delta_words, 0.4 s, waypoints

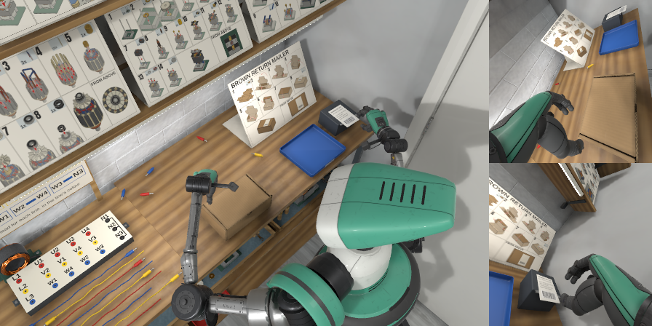R 487 1235 1177, -18 75 63, -19 -66 73, 26, tips 15 26 124, 23 68 125, 6 68 125, -10 40 66, -21 39 60. L -97 1231 824, 1 100 0, -7 0 -100, 57, tips 15 -11 124, 23 -83 125, 6 -83 126, -10 -40 66, -22 -39 60. Base. Camera 1410, 1 79 61, 100 -1 0

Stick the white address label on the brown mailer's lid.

R left 3 down 83 away 57 tipaway 20 ccw 1 tipleft 5 open 1t500501500i500500500m500500500r500499500l500500500 L down 1t500501500i500500500m500500500r500500500l500499499 B500500500
